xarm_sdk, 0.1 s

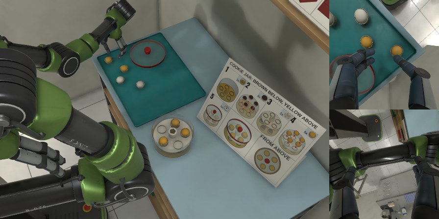R 275 -196 1496, 0 0 -100, 100 0 0, 126, tips 0 -75 146, 12 74 147, -12 74 147. L 429 619 892, -6 -22 -97, -83 55 -7, 41, tips 0 30 146, 12 -28 147, -12 -28 147. Base. Camera 501 -460 2037, 8 54 -84, 99 -17 -2
right.set_servo_cartesian([275.4, -195.9, 1496.4, -179.8, 0.1, 90.0])
right.set_gripper_position(850)
right.move_thumb(0.0, -74.8, 145.6)
right.move_index(11.5, 73.6, 146.7)
right.move_middle(-11.5, 73.6, 146.7)
left.set_servo_cartesian([429.3, 619.0, 892.2, -175.8, -12.3, -124.4])
left.set_gripper_position(275)
left.move_thumb(0.0, 29.6, 145.8)
left.move_index(11.5, -28.1, 146.7)
left.move_middle(-11.5, -28.5, 146.9)
base.move(0.0, 0.0, 0.0)

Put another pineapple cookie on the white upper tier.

right.set_servo_cartesian([275.8, -195.9, 1496.3, -179.8, 0.1, 90.0])
left.set_servo_cartesian([399.9, 630.5, 887.0, -179.9, -15.9, -129.3])
left.set_gripper_position(280)
left.move_thumb(0.0, 28.8, 145.8)
left.move_index(11.5, -28.4, 146.7)
left.move_middle(-11.5, -28.2, 146.9)
